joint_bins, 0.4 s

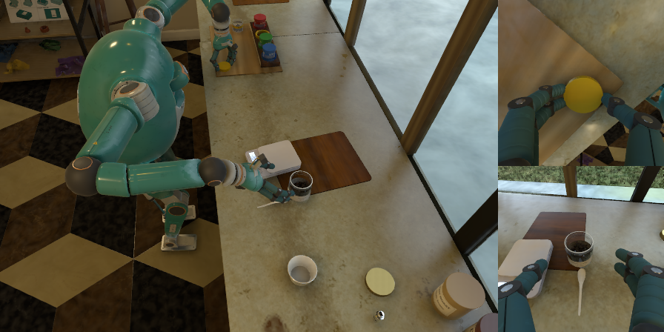R joints 119 132 -113 118 -69 29 -108, 447 -483 124, 80 22 -56, 28 -96 2, 101, tips 0 -60 146, 12 59 147, -12 59 147. L joints 78 82 -54 138 -83 91 -68, 326 231 24, 2 0 -100, -80 -60 -2, 50, tips 0 38 145, 12 -30 146, -12 -29 146. Torso joints 464. Base. Camera 283 -1107 983, 7 62 -78, 99 -10 1

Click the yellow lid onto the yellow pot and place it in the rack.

128 128 128 128 128 128 128 206 128 128 128 128 128 128 128 128 128 135 147 142 118 151 135 106 71 128 128 128 128 128 128 128 128 128 128 128 128 128
